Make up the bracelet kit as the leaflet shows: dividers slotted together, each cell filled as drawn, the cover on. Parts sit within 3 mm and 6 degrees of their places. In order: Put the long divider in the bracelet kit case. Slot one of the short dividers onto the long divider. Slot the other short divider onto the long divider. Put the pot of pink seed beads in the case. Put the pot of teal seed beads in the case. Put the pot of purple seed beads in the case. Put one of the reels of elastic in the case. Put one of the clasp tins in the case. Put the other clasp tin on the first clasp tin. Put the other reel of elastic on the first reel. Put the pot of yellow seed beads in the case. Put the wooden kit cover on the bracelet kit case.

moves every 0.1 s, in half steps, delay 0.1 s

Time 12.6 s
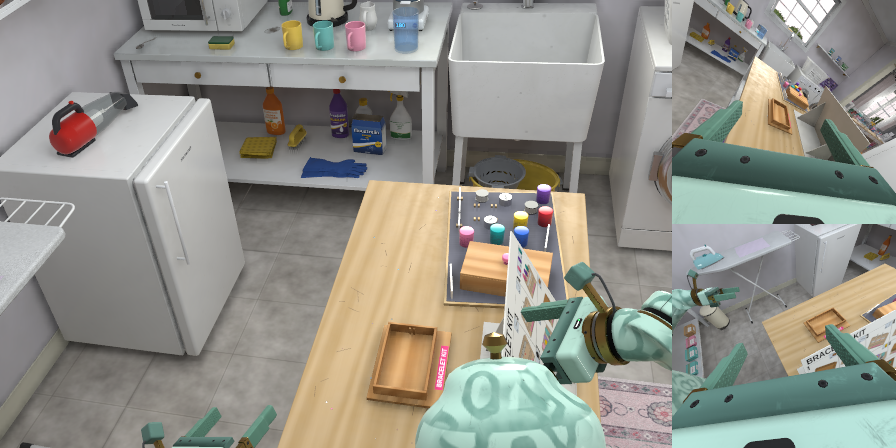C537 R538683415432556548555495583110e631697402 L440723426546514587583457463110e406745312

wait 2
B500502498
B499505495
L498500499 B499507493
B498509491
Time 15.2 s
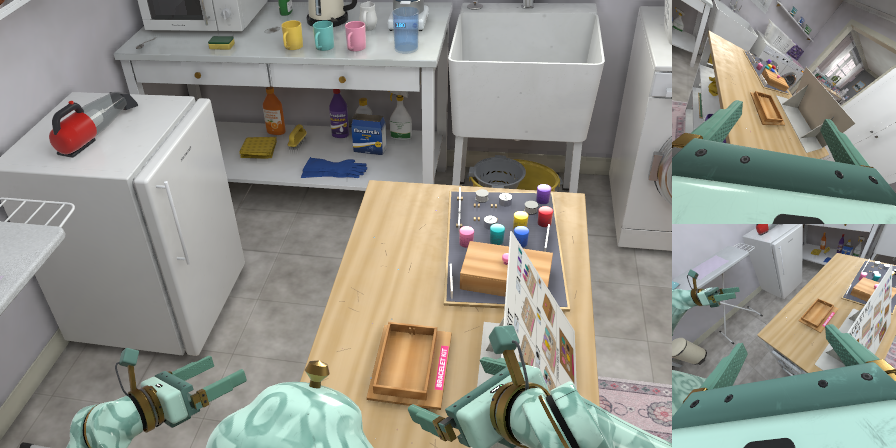C537 R515683398459556573585495552110e595696348 L430723449579514559559457431110e353745359

B494548451
B493549449
B493549448
B493549448
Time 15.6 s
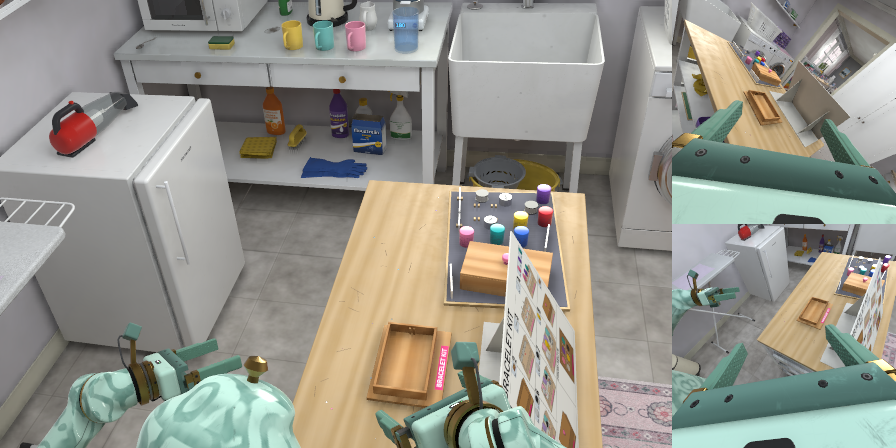C537 R507683395469556577591495540110e577696334 L430723457586514548549457424110e340745380

B493551447
B493552446
B493553445
B493554444
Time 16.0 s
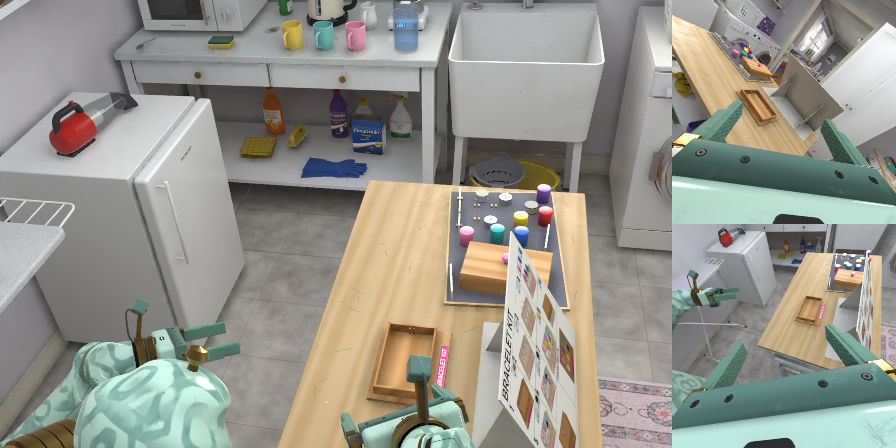C537 R495683393483556582597495523110e557696321 L430723467594514532535457417110e329745404

B493554444
B493555443
B493555442
B493555443
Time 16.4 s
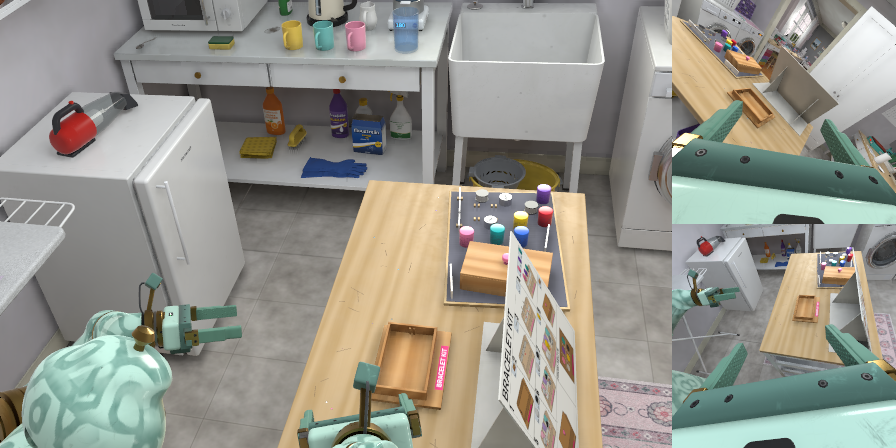C537 R484683392497556583600495507110e533696312 L433723477598514516520457412110e322745431

B493556442
B493555442
B493555442
R500500500 B493555444
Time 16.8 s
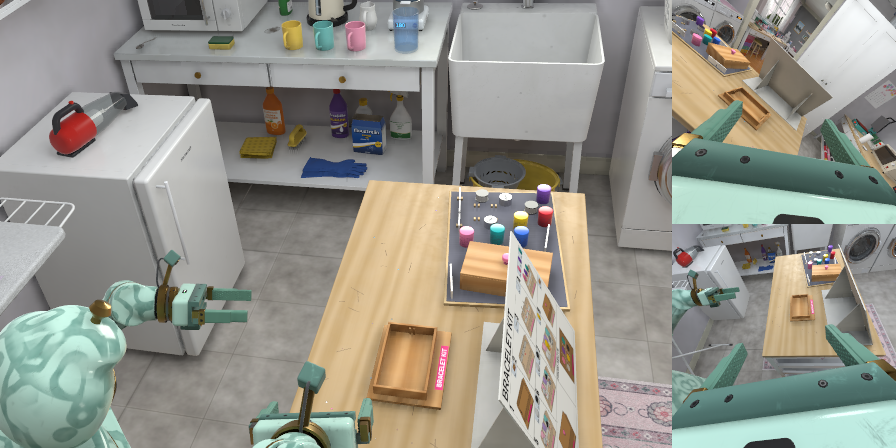C537 R474683394510556583599495492110e507696306 L436723485599514501507457410110e320745460

B493555443
B493554443
B493554444
B493553445
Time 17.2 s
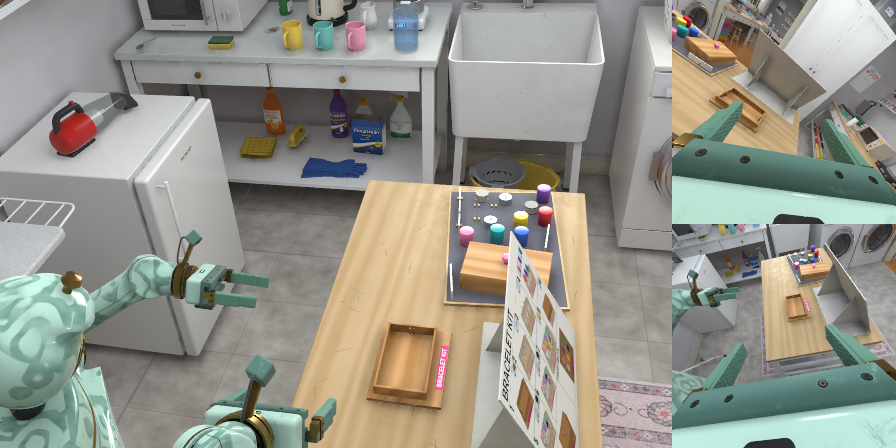C537 R462683398525556579596495473110e481696305 L442723494597514482490457410110e323745489

B493553444
B493553445
B493552446
B493550447
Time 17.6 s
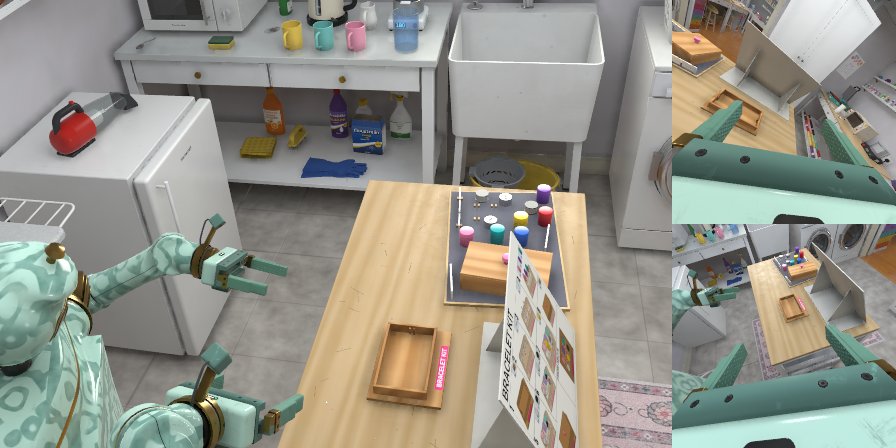C537 R452683403538556574590495458110e455696308 L448723502593514466475457413110e330745515

B493549449
B493549449
B494547451
B494546452
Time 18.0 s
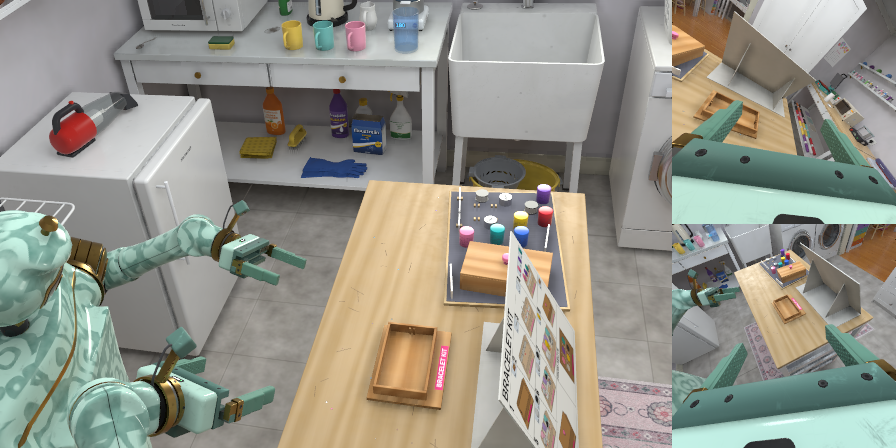C537 R445683408548556568584495446110e432696315 L455723506588514454464457417110e341745539

B494545453
B494545455
B494543456
B494542458
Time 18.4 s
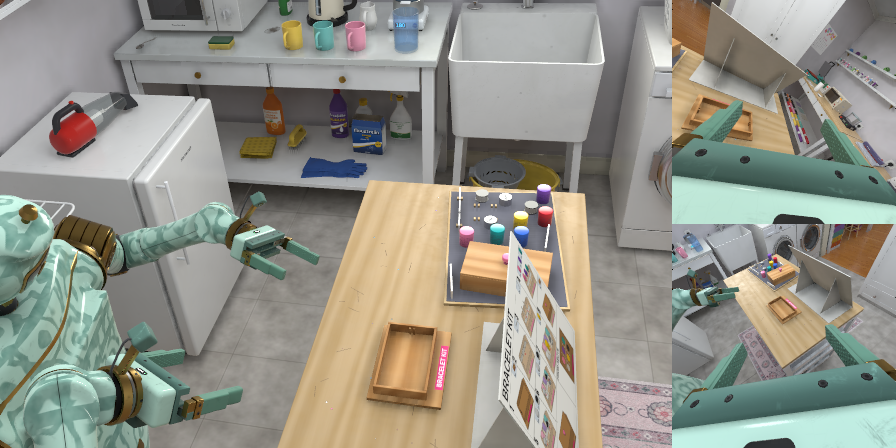C537 R435683412558555560574495433110e415696326 L461721508580514441451458424110e354745559

B495540459
B495537460
B495534462
B495533464
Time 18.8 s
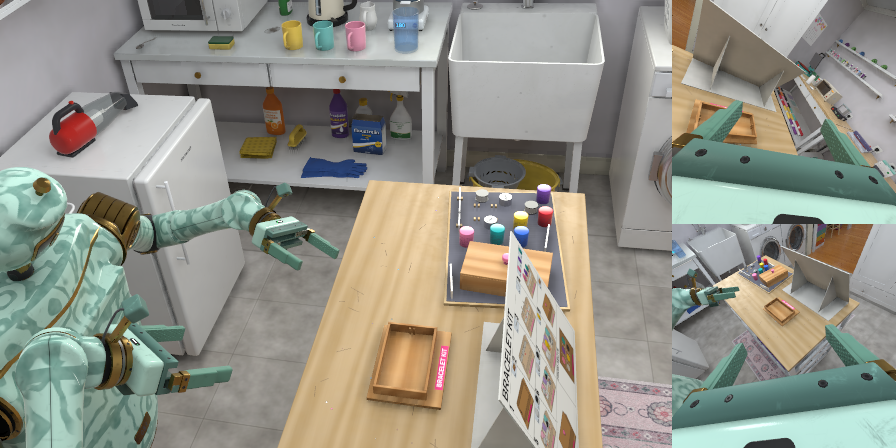C537 R432683421565555552566494425110e400695337 L468722512572514432442458430110e368745575

B495532466
B495531469
B495529470
B496526472
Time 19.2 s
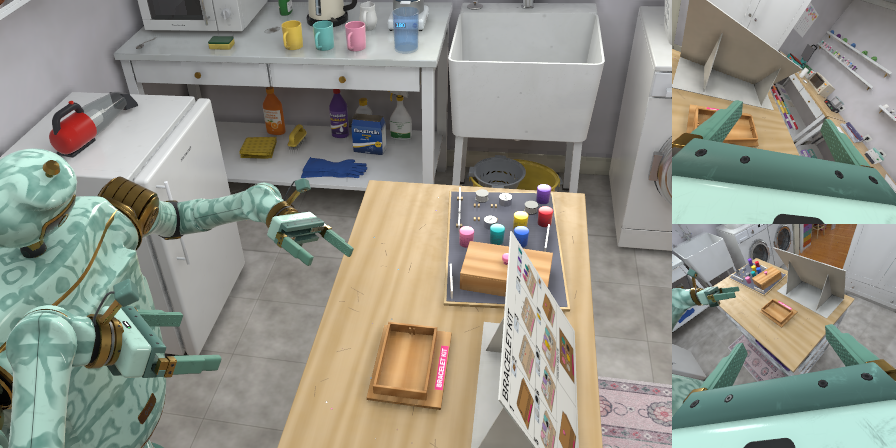C537 R429683427570555546558494419110e388695347 L474722515565514425436457436110e380745587

B496524474
B496523477
B496521479
B497518481
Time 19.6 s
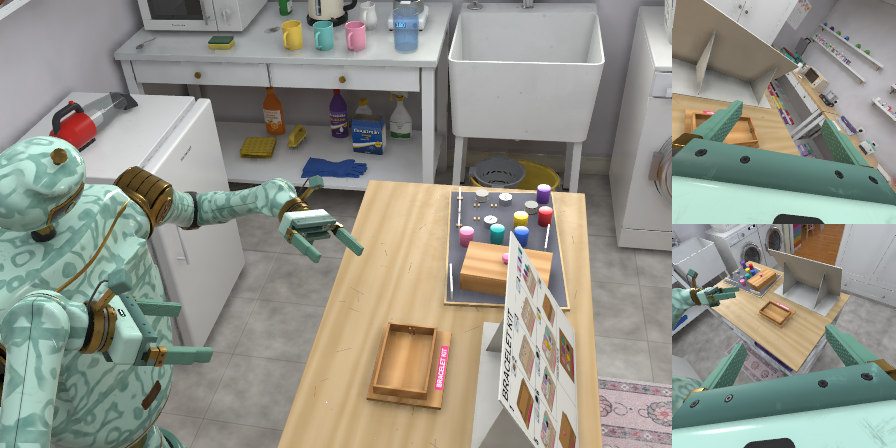C537 R427683431573555540552494415110e380695355 L478722516559514420431457441110e390745595

B498516483
B498514485
B498512487
B498510490
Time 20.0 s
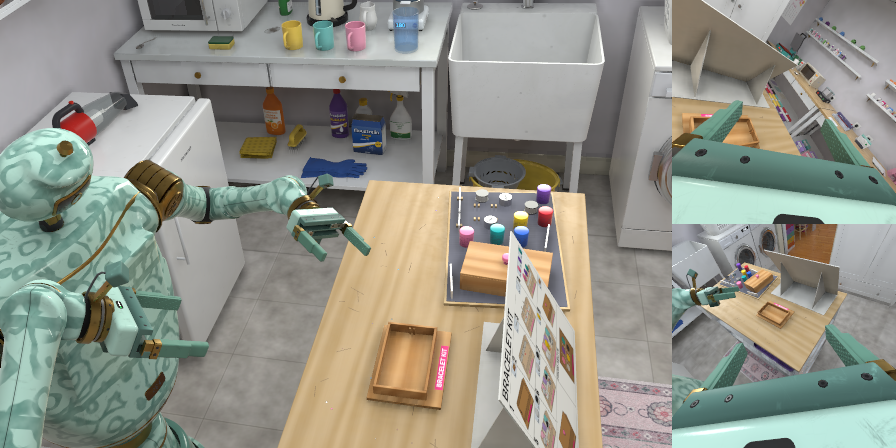C537 R426683434575556537547494412110e375695360 L481722516555514418428457445110e398745599

B499507493
B499505495
hold
B499502498
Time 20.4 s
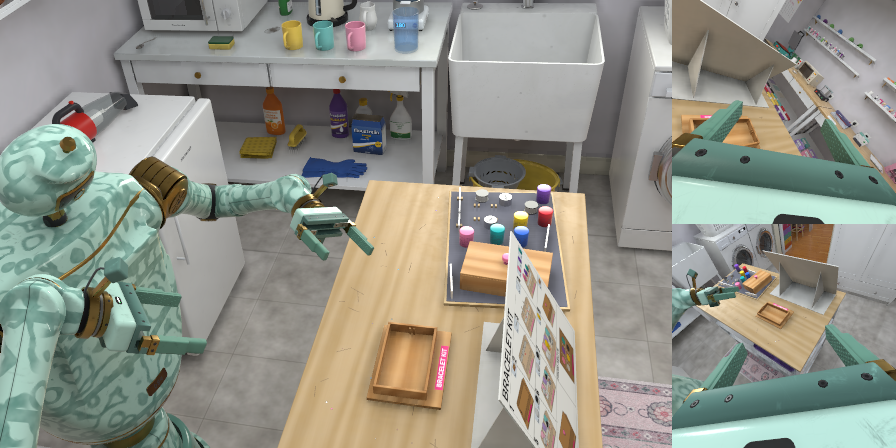C537 R425683436575556535546494411110e372695363 L482722516553514417427457446110e401745602

B499503497
B497506495
B495510492
B493513489
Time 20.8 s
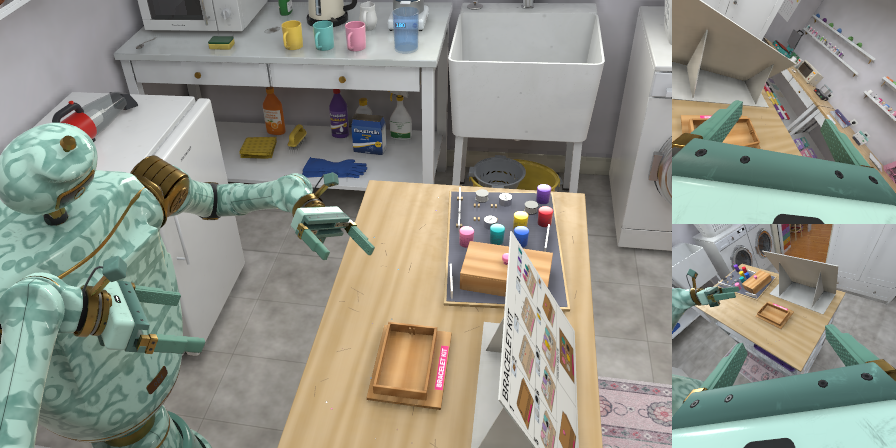C537 R424683436576555535545494411110e371695365 L483722516553514416427457447110e402745603

B492517486
B491520484
B489523481
B487527479
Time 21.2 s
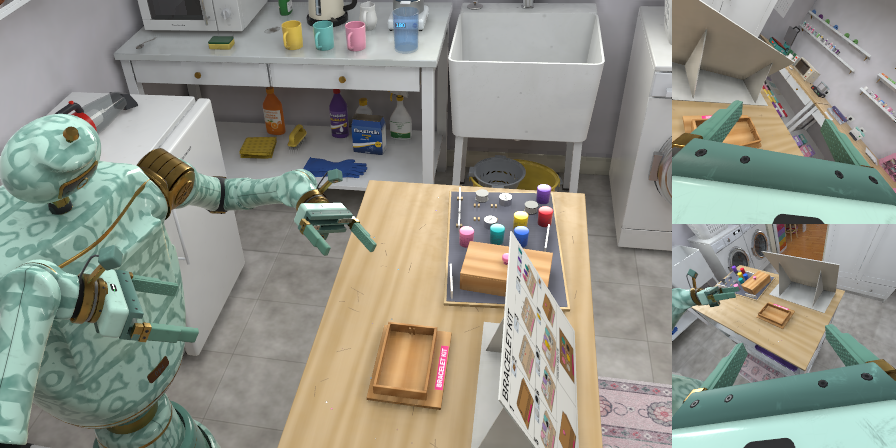C537 R422683442577555531541494409110e366695372 L484722520549514414424457450110e406745609

B486530476
B485533474
B484535472
B483537470
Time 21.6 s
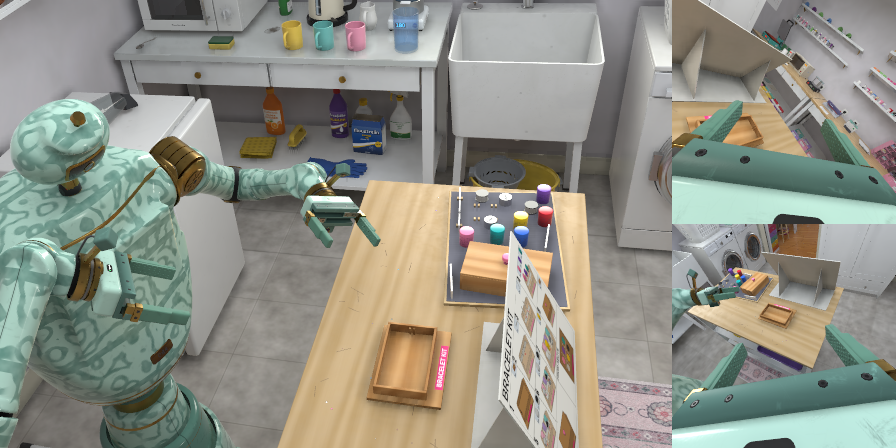C537 R418683452579555525534494406110e358695385 L485722525542514410421457456110e415745619

B482539468
B481541467
B480544465
B480545464
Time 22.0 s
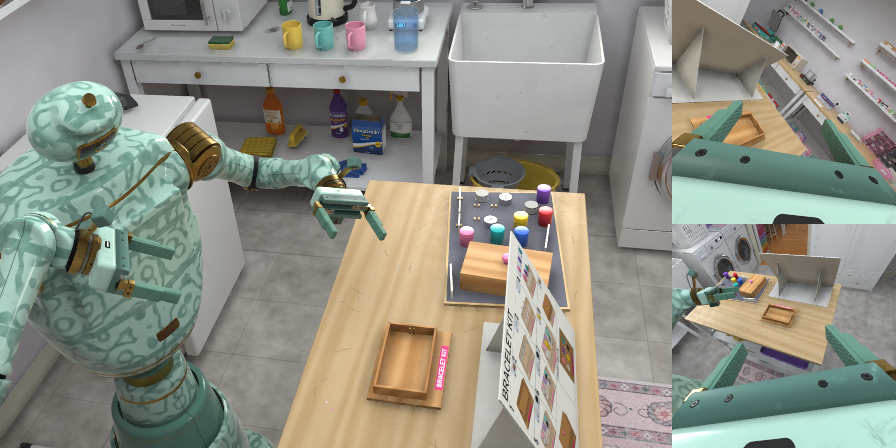C537 R414683465581555517525494403110e348695404 L488722531533514407417457464110e427745631

B480545464
B479546464
B479547463
B479546463
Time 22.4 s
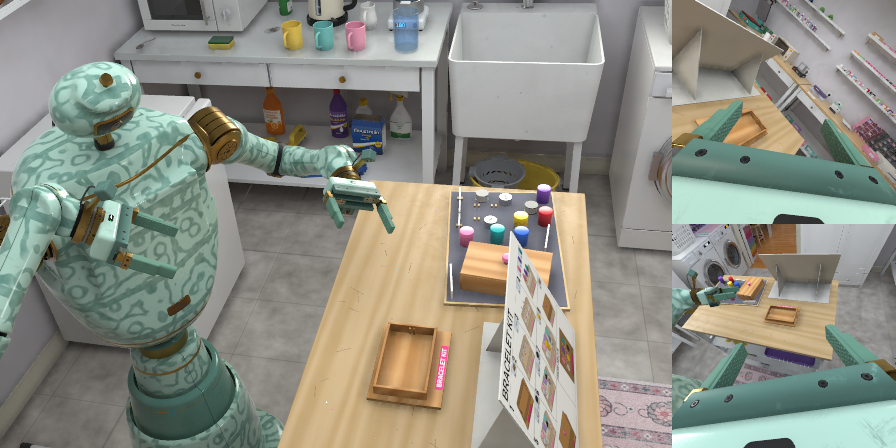C537 R412683480583555508514494401110e339695426 L492722537523514404414457473110e442745643

B479547462
B479546463
B480546463
B480544465
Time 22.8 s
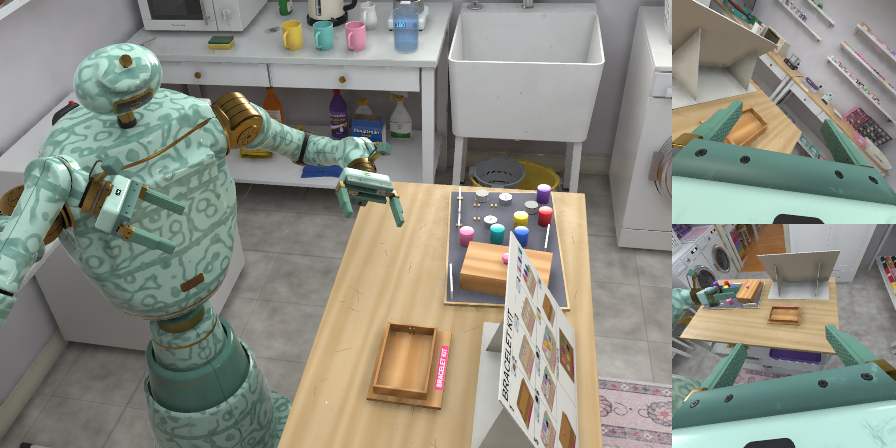C537 R411683494583555500504494400110e333695450 L497722543513514402411457482110e459745654

B480542466
B481542467
B482540468
B483538470
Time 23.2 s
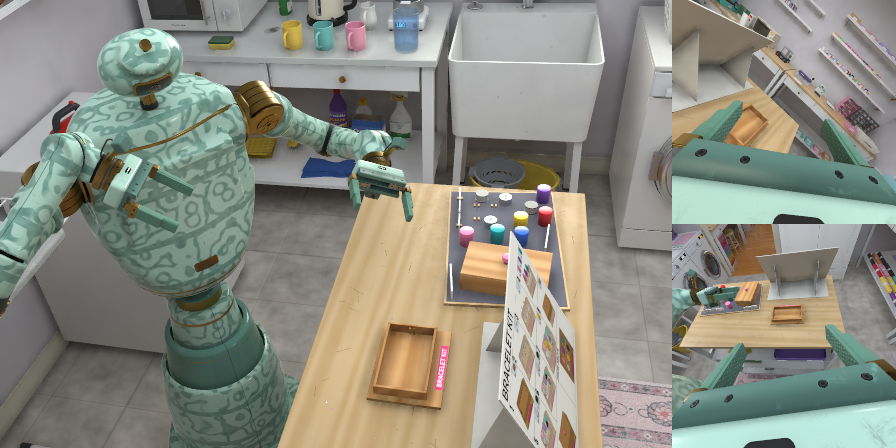C537 R411683508583555492494494400110e329695473 L502722548503514401410457491110e476745663

B484535471
B485532474
B486530476
B487527478
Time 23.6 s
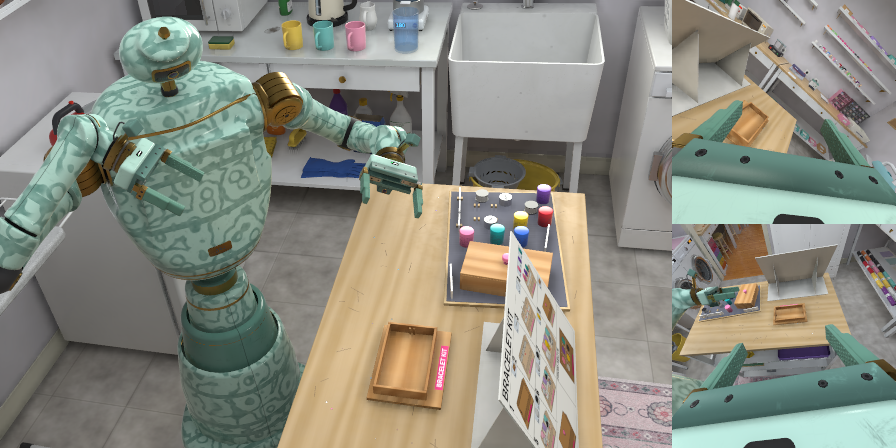C537 R413683520582555485485494401110e328695492 L506722552495514401410457499110e490745669

B489524481
B491520484
B492517486
B493513489
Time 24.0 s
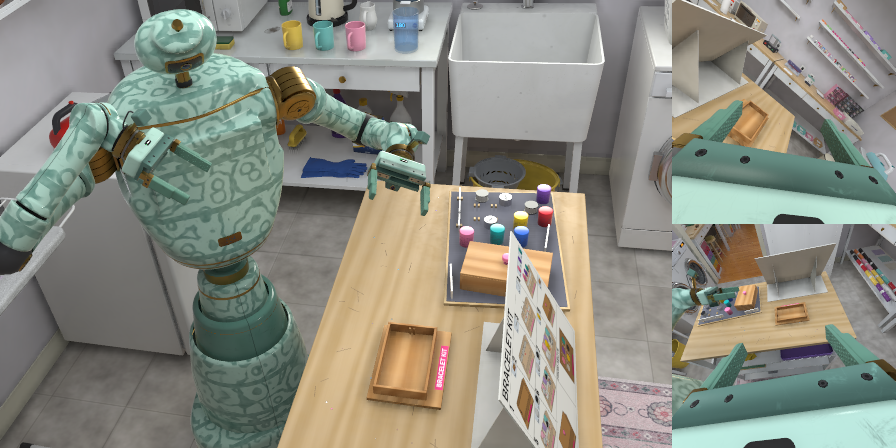C537 R415683529581556479479494402110e328695505 L510722555489514402410457505110e500745672

B495510492
B497507495
hold
hold
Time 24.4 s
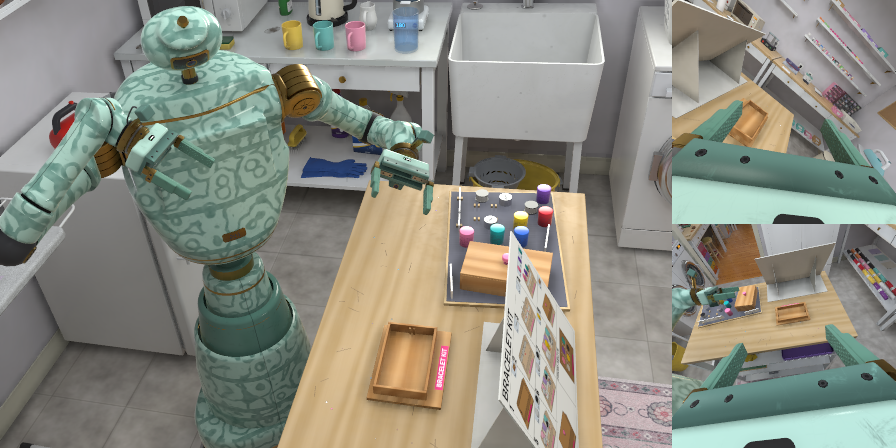C537 R416683532580556478477494403110e328695511 L511722556486514402410457506110e505745673

hold
hold
hold
hold
